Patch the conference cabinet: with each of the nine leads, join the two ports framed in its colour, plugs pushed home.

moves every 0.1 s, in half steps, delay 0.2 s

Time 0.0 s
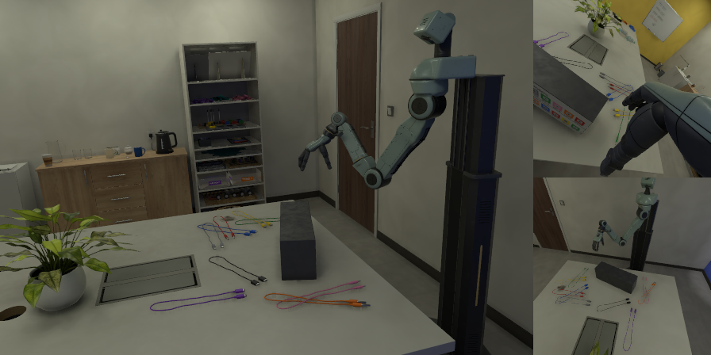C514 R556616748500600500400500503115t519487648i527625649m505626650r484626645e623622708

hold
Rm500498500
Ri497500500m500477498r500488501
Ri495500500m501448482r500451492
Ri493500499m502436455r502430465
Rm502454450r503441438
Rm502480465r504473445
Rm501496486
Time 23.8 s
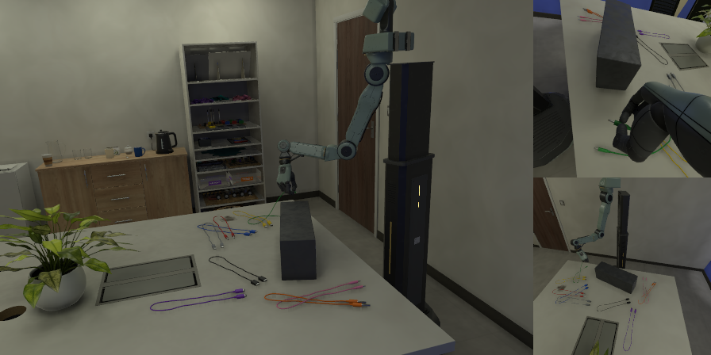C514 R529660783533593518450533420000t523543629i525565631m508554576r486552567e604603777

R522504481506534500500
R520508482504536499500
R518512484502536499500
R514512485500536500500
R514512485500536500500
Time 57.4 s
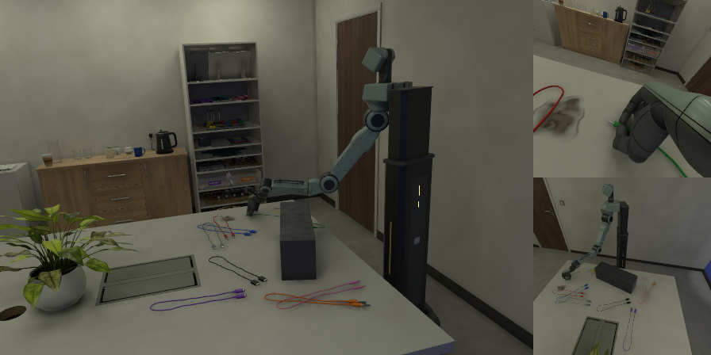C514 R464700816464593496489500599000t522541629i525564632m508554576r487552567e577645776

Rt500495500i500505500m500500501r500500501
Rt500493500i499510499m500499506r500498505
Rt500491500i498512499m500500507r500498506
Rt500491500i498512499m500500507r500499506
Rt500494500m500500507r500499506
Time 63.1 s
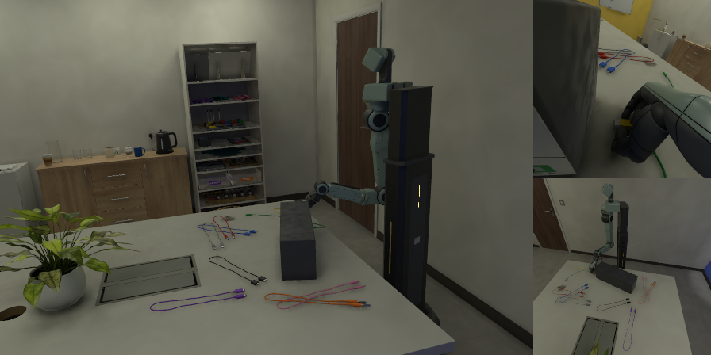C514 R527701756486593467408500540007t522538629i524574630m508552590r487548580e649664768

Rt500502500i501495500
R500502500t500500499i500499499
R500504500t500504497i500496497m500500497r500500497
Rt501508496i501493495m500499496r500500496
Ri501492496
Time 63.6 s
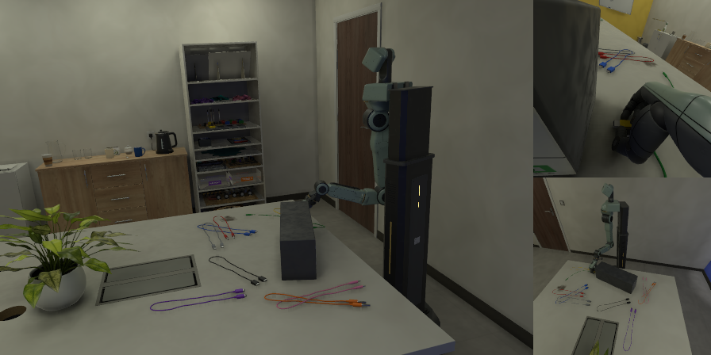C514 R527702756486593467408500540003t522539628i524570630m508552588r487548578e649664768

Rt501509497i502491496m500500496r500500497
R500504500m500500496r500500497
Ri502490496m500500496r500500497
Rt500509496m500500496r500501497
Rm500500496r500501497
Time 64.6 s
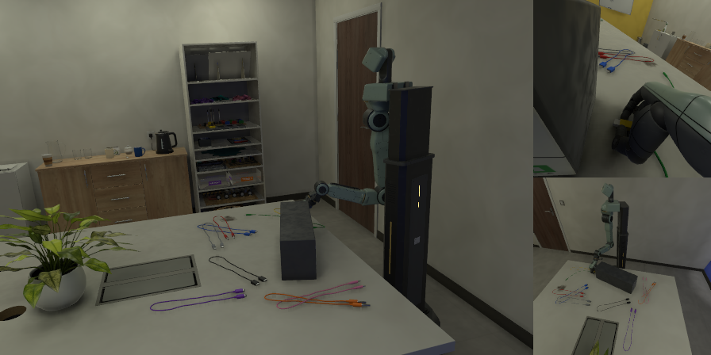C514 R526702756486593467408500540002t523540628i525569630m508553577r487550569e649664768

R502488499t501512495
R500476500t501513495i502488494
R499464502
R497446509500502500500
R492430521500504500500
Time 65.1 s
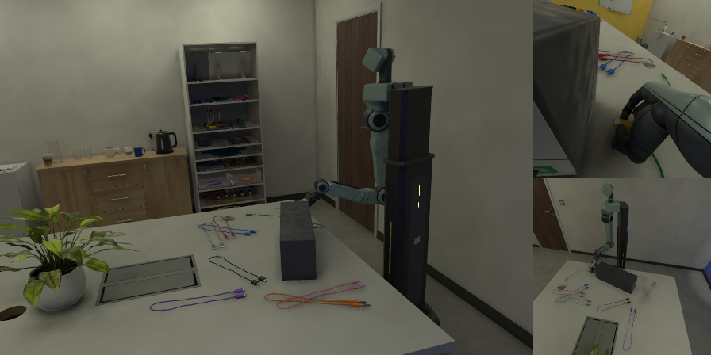C514 R527695756486593467408500540002t524541628i526570631m508554575r487552567e648664768

R483424541500510500500
R476426559499516498500
R473428571499522498500
R470432576500528500500
R469438578500532500500
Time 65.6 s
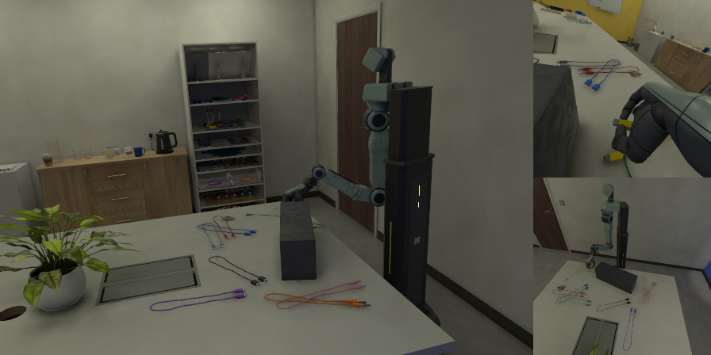C514 R521675771481593469415500553002t524541628i526570631m508554575r487552567e636665768

R468442582502534499500
R469452584502534499500
R466462583502536499500
R464472584502538499500
R466484583500538500500
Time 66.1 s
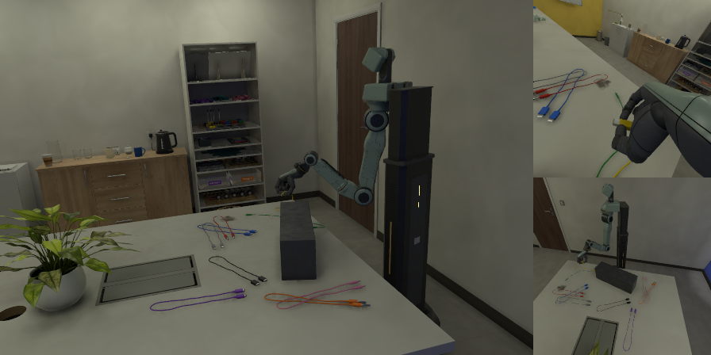C514 R512661794472593477437500578002t524541628i526570631m508554575r487552567e618663771

R466496583500536500500
R466506583502536499500
R464520582502538499500
R461532580502538501500
R456544578502536501500
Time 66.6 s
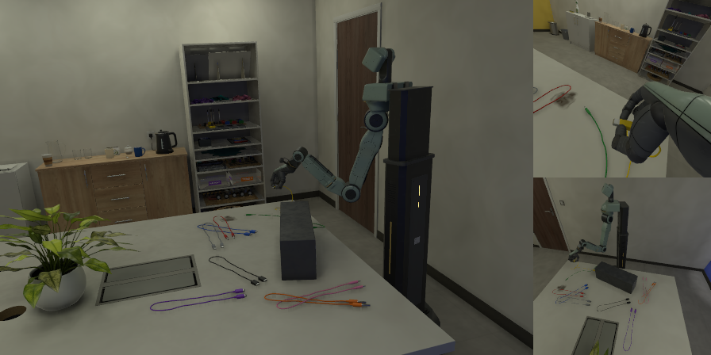C514 R503662815467593486464501593002t524541628i526570631m508554575r487552567e604659777

R455556574502536499500
R451566567502534499500
R450572557502530501500
R452576548502526501500
R453576539502522501500
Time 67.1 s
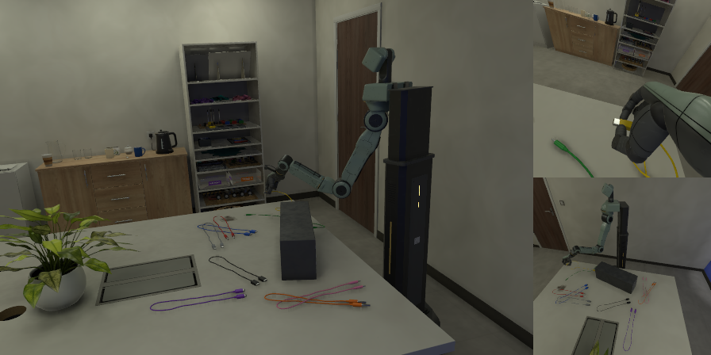C514 R490678835465594498496501600002t524541628i526570631m508554575r487552567e593654781

R450572527502518501500
R446566514502512501500
R442552503500508500500
R437538492
R437528485
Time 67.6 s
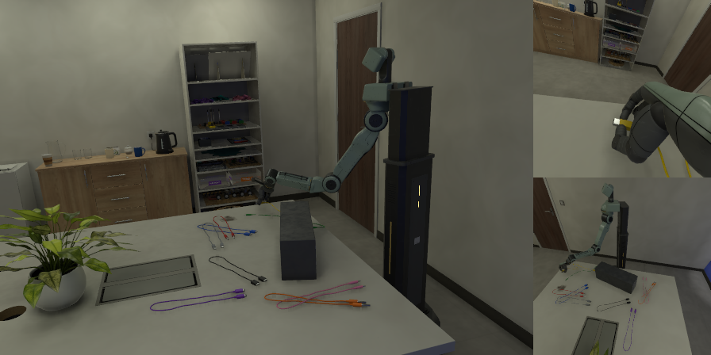C514 R476696843465594503511500599002t524541628i526569631m508554575r487552567e579646785

R449522484
R463514488
R477508492
R491504497
R497502497
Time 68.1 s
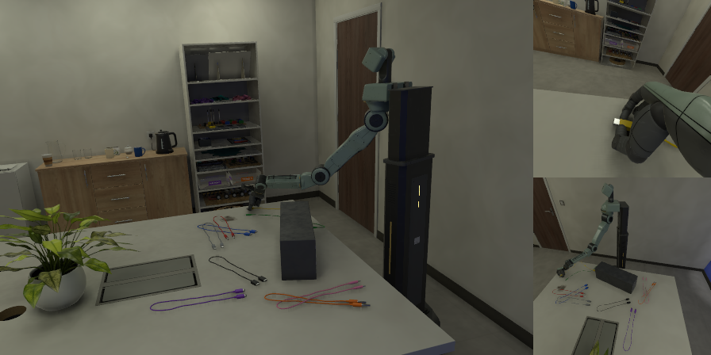C514 R463701840465594504511500599002t524541628i526569631m508554575r487552567e567635786

R499502498
hold
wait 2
Rt501508496i501491495
Rt500502499i500498499
Rt500499500i500501500
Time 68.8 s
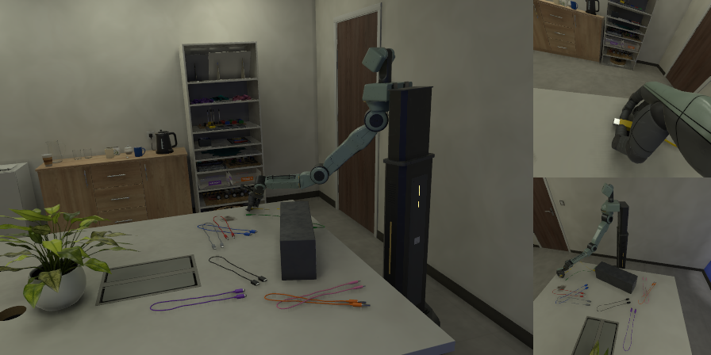C514 R463701840465593504511500599002t524541628i526569631m508554575r487552567e566635786

hold
Rt500499500i500501500
Rt500499500i500501500
Rt500496500i500504500
Rt500492501i499509499m500499505r500498504
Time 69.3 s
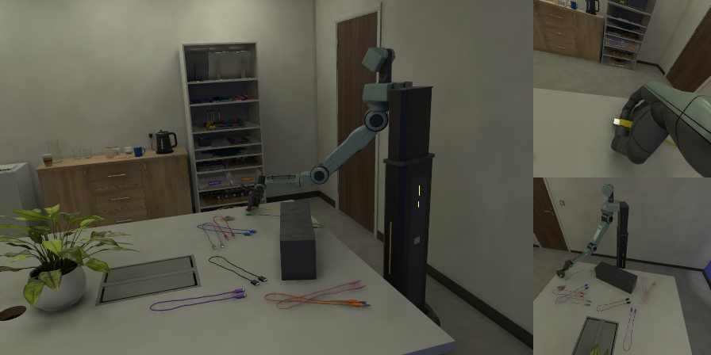C514 R463701840465594504511500599005t524538629i526572631m508554575r487552567e566635786

Rt499490501i497511500m500499507r500497508
Rt499492500i497509500m500500507r500497509
Rt499497499i498505500m500500507r500499507
Rm500500507r500499505
R500496500
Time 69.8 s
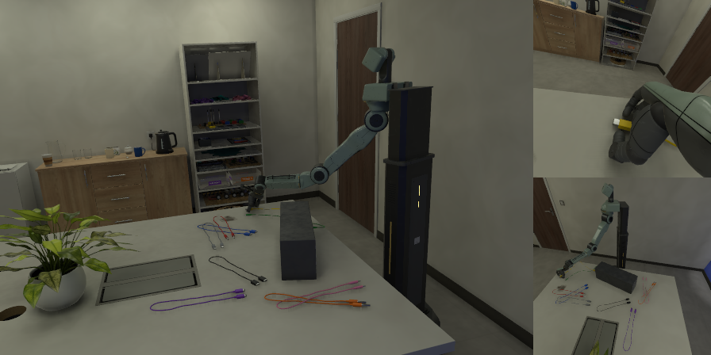C514 R463701840465594504511500599021t523528629i523584631m508553585r487549577e566635786

R500484500m500500503
R503472497
R510456493500496500500
R516448485500492500500
R528458475500486500500
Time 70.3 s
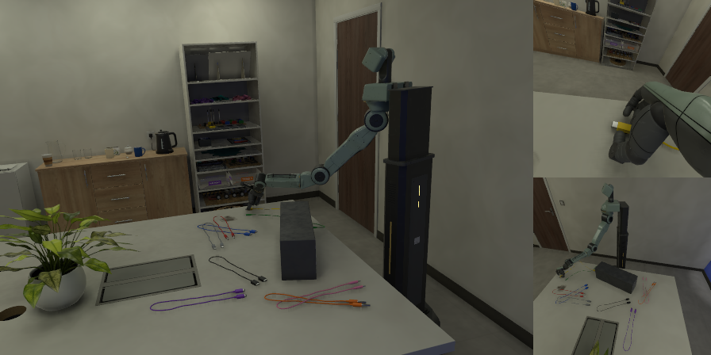C514 R465693838464593503509500600021t522529628i523585631m508552589r487548579e569637785

R538472466500482500500
R544480460500478500500
R551482454500470500500
R555484452500464500500
R553486455500464500500
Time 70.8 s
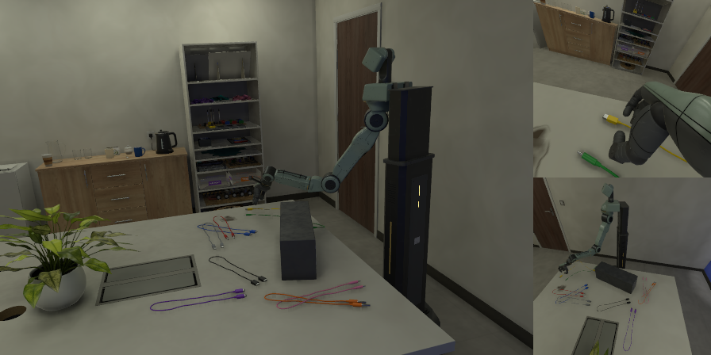C514 R476686827465593496487500599021t522529628i523585631m508552589r487548579e585650780

R548490459500464500500t500503500i500497500
R544492460498464501500t500505500i500495500
R542492460498464499500
R543494462499464498500i501496500
R541496463500464500500
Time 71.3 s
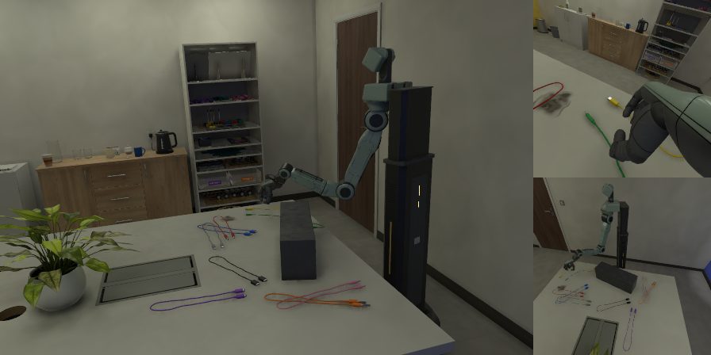C514 R490683815468593484454500589014t522533629i523580631m508552589r487548579e602659777

R541496463498464501500t500501500
R539496463498464501500t500500499i500497499
R539498463498464501500t500498500i499500500
R539500463499464498500t500499500i500499500
R542500465499464498500t500501500i500501500
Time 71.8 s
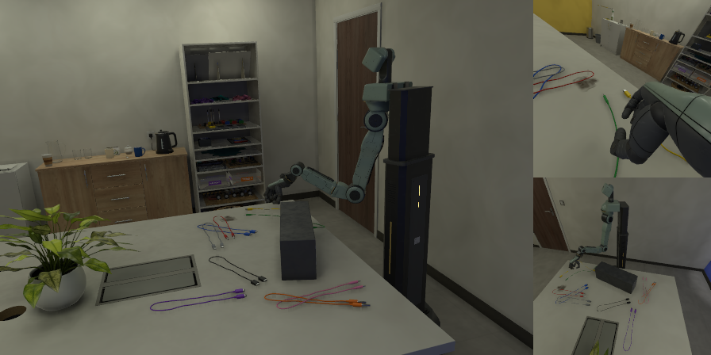C514 R500682805474593475429499571012t522534628i523577630m508552589r487548579e615662775

R541500463498464501500t500502500
R541502461498464501500
R542504460499464498500
R546504457499464498500
R547506455498464499500
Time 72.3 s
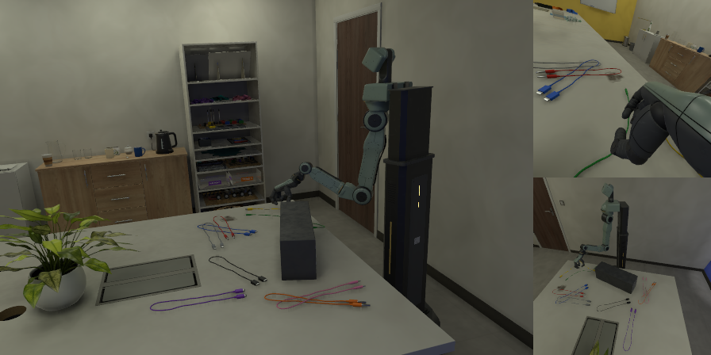C514 R512682794485594468409500542012t522535628i523578630m508552589r487548579e623664773

R552510451498464499500
R554512451498466501500
R556516448498470499500
R547522455499476498500
R531526470499484498500
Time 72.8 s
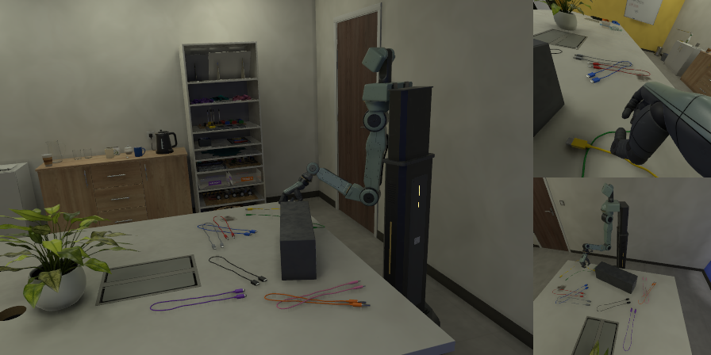C514 R529685779497593465400500508012t522535628i523578630m508552589r487548579e633665769

R516524485498492499500
R508516493
R503508497500498500500
hold
R500500500
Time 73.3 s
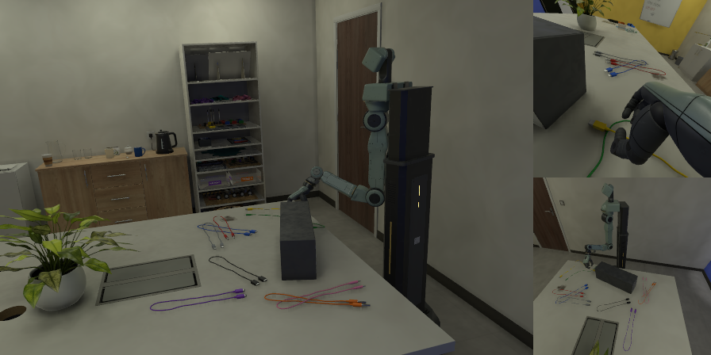C514 R532690775499593464400500502012t522535628i523578630m508552589r487548579e638665767

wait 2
R500504492500498500500t500497500i500503500
R499508484500494500500
R498510478500486500500
R497512476500478500500
R496514474500472500500
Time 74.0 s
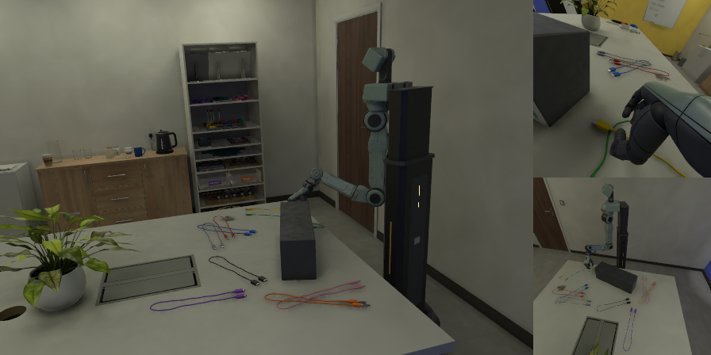C514 R532691772501593464400500497016t522532628i523581630m508552589r487548579e638665767

R498516471500472500500
R498524471500478500500
R499532475498486501500
R500532485498494501500
R501526496
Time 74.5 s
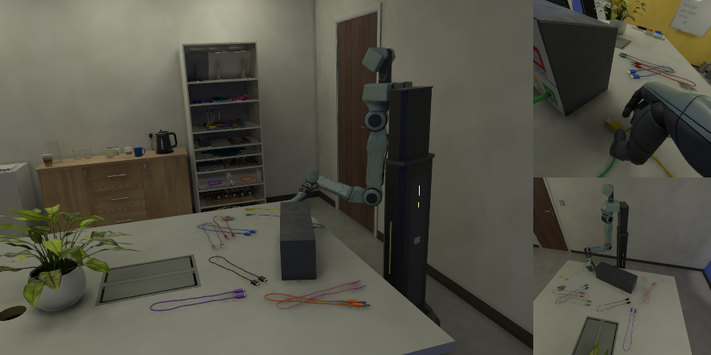C514 R532698765509593465403500474016t522532628i523581630m508552589r487548579e634665769

R500516500500500500500
hold
hold
hold
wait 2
R500502500
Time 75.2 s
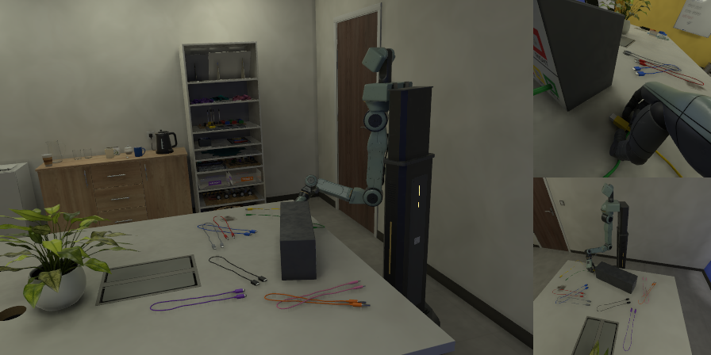C514 R532701764509593465403500474016t522532628i523581630m508552589r487548579e634665768

R500504500
Rt500503500i500497500
Rt500504500i500495500
hold
Rt499503500i500495500
Rt499502501i500496501
Ri500495501
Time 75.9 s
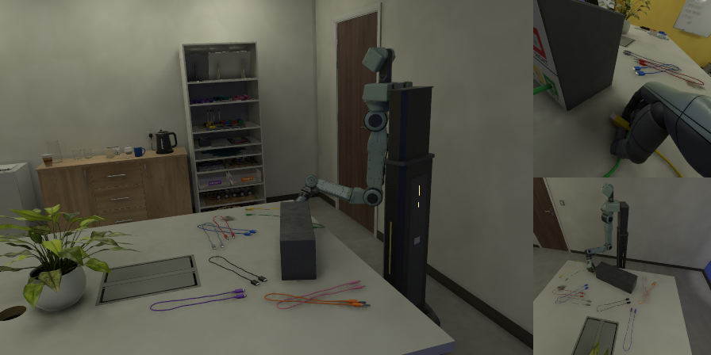C514 R532701764509593465403500474010t523535628i524576630m508552589r487548579e634665768

Rt500502500i501495500
Rt500503500i501495500
Rt500501500
Ri500498499
Rt500504498i500496497m500500496r500501497
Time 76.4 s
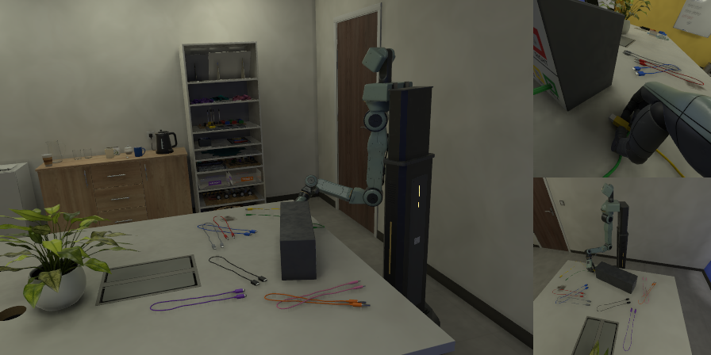C514 R532701764509593465403500474004t523538628i525570631m508552589r487548579e634665768

Rt500506497i501494496r500500496
Rm500500496
Rt501504499i501495498m500500496r500500497
Rt500502500i500497499m500500496r500500497
Rm500500496r500500497
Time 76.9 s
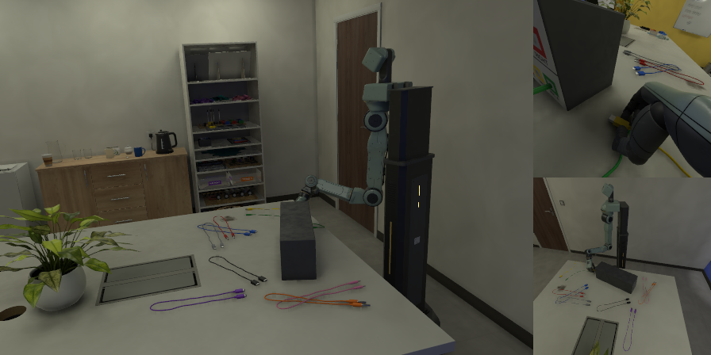C514 R532702764509593465403500474003t522539627i525569630m508553585r487548575e634665768

Rt501503500i501496499m500500496r500501497
R500500500t501506499i501494498r500501497
R500498500t502509497i502490495m500501497
R500496500i501491495r500501498
Rt501504498i501495497m500501498r500501498
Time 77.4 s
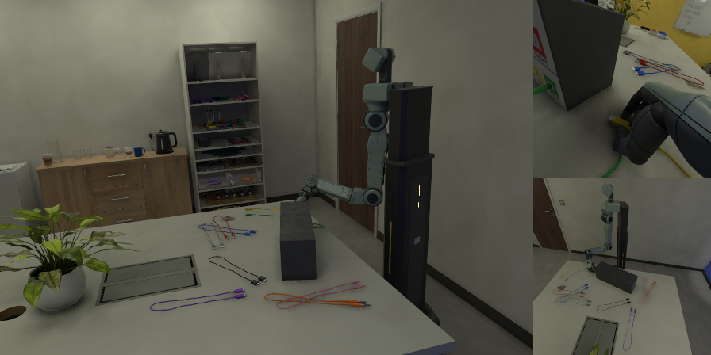C514 R532701764509593465403500474003t522539628i525569631m508553578r487549570e634665768

hold
Rm500500499r500501498
Rr499502499
R500498500
R500490500e500490500
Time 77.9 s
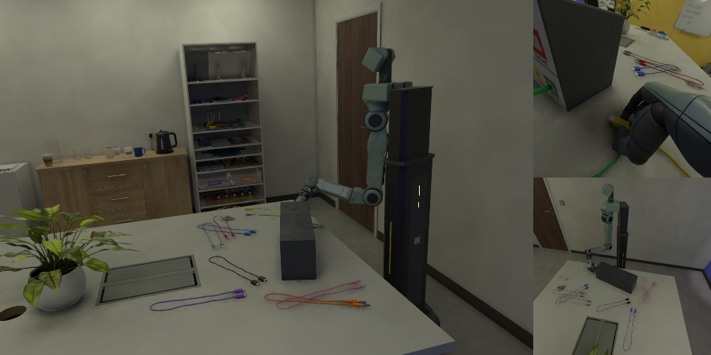C514 R532701764509593465403500474003t522539628i525569630m508554576r486552567e634665768

R500478500e500478500
R500468500e500466500
R502462499e500460500
R500454500e500458500
R500448500e498458501
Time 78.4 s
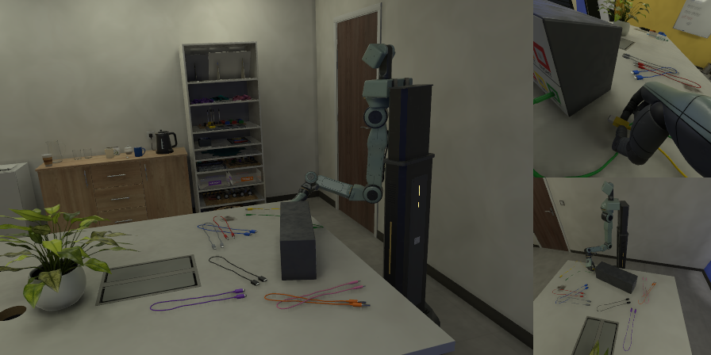C514 R532694764509593465403500474003t522539628i525569630m508554576r486552567e634658768

R500450500e498458501
R500458500e498460501
R500462500e500460500
R500462500e500460500
R500460500e500460500
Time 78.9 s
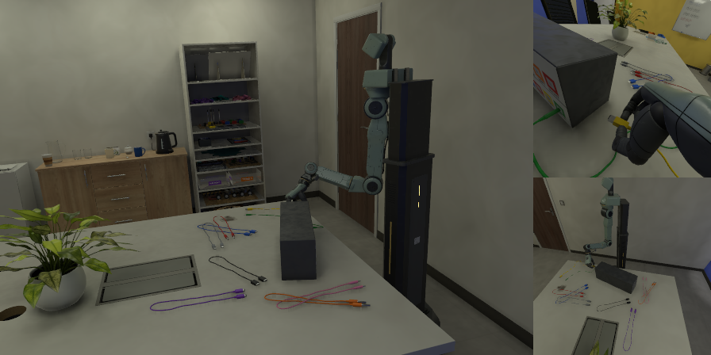C514 R532680764509593465403500474003t522539628i525569630m508554576r486552567e634647768

R500460500e500460500
R500460500e500460500
R500462500e500460500
R500462500e500460500
R500460500e500460500
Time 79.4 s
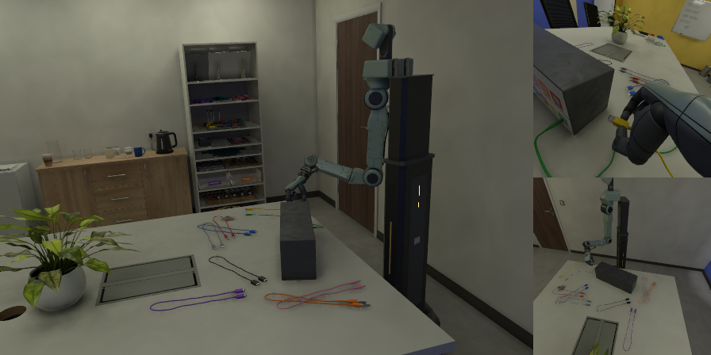C514 R532669764509593465403500474003t522539628i525569630m508554576r486552567e634635768

R500460500e500460500
R500458500e500460500
R500460500e500460500
R500460500e500460500
R500462500t502505499e500460500
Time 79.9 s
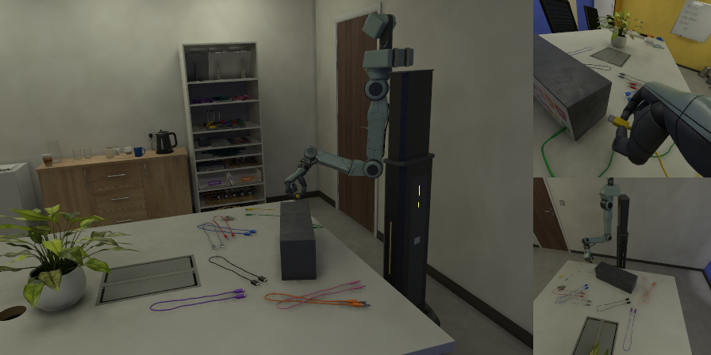C514 R532658764509593465403500474003t522539628i525569630m508554576r486552567e634624768

R500462500e500460500
R500466500e500460500
R500474500e502460499
R502484499e502476499
Re500492500
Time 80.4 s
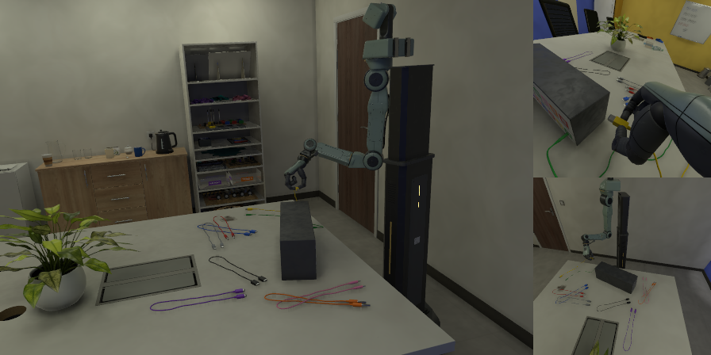C514 R532649764509593465403500474003t523539628i525569630m508554576r486552567e634613768

hold
hold
R500500500502504499500
R500502500504508501500
R504498499506516500500
R506492498510524499500
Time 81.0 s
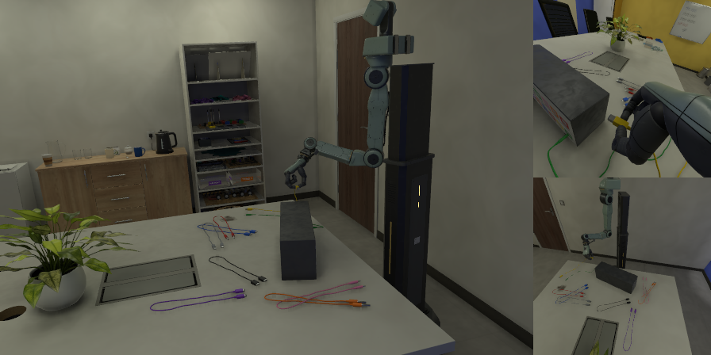C514 R532649764508594466403500477003t523539628i525569630m508554576r486552567e636612768

R506490498513528500500t502506498i501494497
R506488498513530500500t502507498i501493497
R508490498513532500500t502509497i502492496
R510492497513534500500t502510496i502491495
R509492495512534499500t502511495i502489494
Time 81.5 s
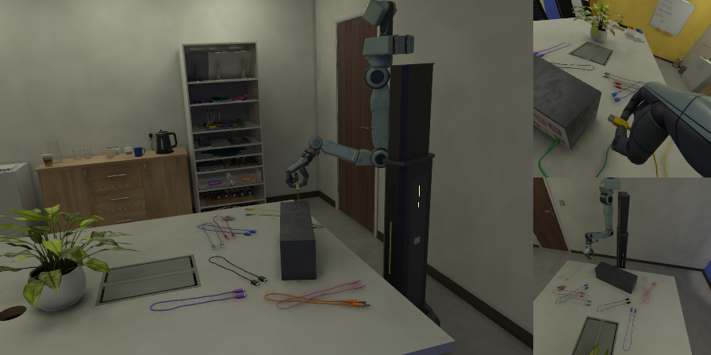C514 R533647764501597476400502504003t523539628i525569631m508554576r486552567e645612766

R513496494510534499500t502512495i502488493
R519502492508534500500
R528512488508534500500t502513495i502487493
R537526478506530500500
R548540471502526499500
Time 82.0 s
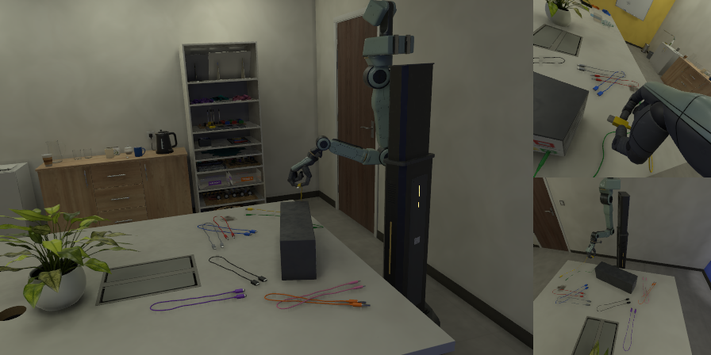C514 R538647763495599486407501537002t523540628i526569631m508554576r486552567e654611769

R558550462500520500500
R561552453500514500500
R556548450499510498500
R550542450499508498500
R545536447498510501500
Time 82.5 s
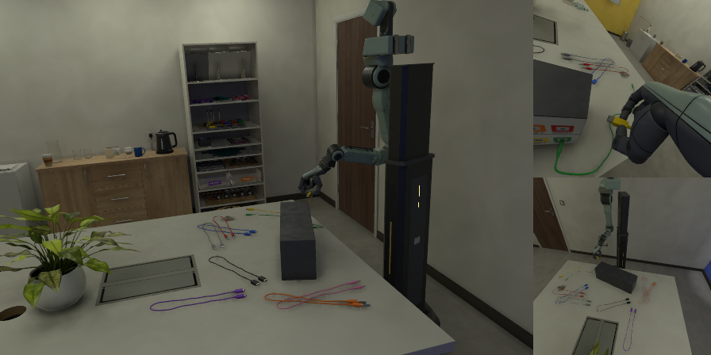C514 R553660752492599489415500553002t523540628i527569631m508554576r486552567e664608779

R539528449498516499500
R535524450499520498500
R531520449499524498500
R525516451498530499500
R522514454499536496500
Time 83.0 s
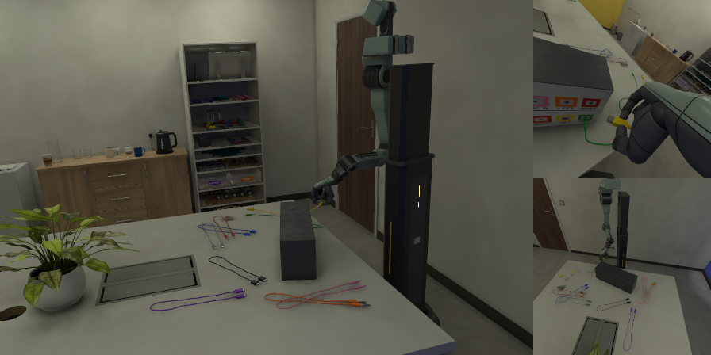C514 R563668738490599490425499566002t523540628i527569631m508554576r486552567e656608787

R521518450499536496500
R518530442499534498500t504513494i501486492
R516548433499534498500
R507556438498532499500
R496556453498532499500
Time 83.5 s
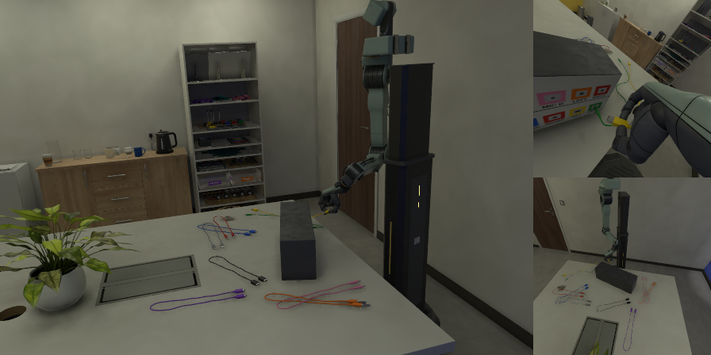C514 R569674725487599493448499585002t523540628i528568631m508554576r486552567e641612775

R488550472499532502500
R483538486498532507500
R484528494495532510500
R485522498496532514500
R485518500496530516500
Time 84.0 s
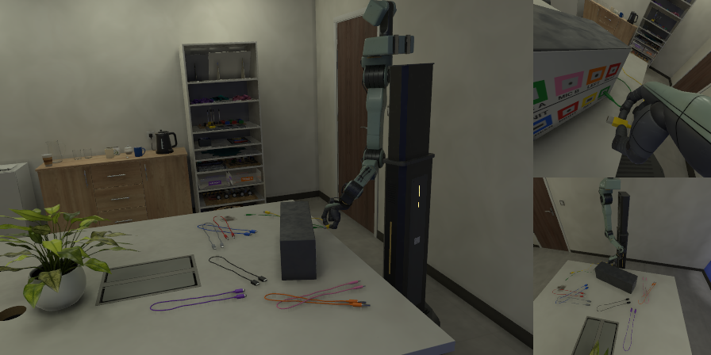C514 R566688716481598497477499597002t523540628i529568631m508554576r486552567e631612759

R487514500499526517500t504511496i498488493
R490510501500520515500t504509497i498489494m500501499
R494506500498514509500t502505498i498493496r500500499
R496504501497508505500i500494497
R498502501499504504500i501494497
